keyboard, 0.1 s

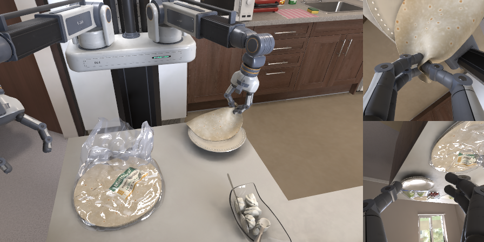R -358 413 418, 45 79 -41, 68 -1 73, 70, tips 0 -44 145, 12 43 147, -12 43 147. L 193 510 759, -18 98 5, -84 -18 52, 0, tips 0 5 142, 12 -8 145, -12 -8 145. Camera 1496, 0 60 80, 100 0 0

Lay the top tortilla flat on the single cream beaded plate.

L> d1 f2 s2 i1
